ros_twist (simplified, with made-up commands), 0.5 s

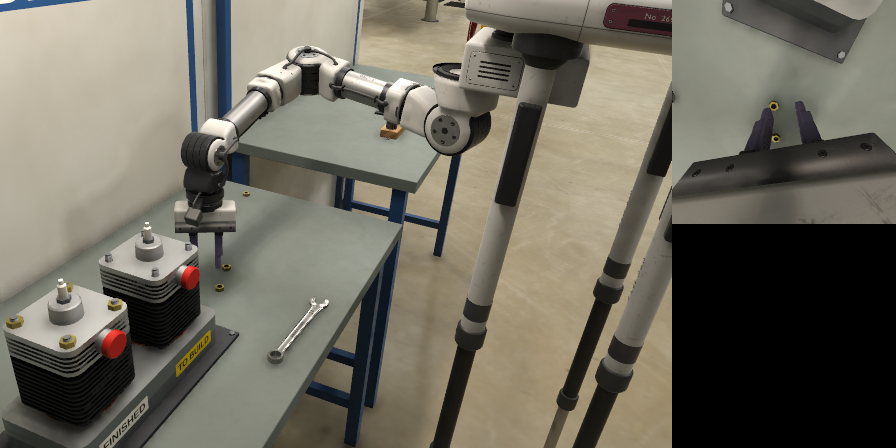R 632 300 78, -3 6 -100, 85 53 1, 32. Base. Camera 100 1104 695, 28 -83 -48, -93 -36 8

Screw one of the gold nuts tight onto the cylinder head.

twist: {linear: {x: -0.025, y: -0.039, z: -0.051}, angular: {x: -0.10, y: -0.06, z: 0.06}}
gripper: {position: 0.032}
cmd_vel: {linear: {x: 0.000, y: 0.000}, angular: {z: 0.000}}
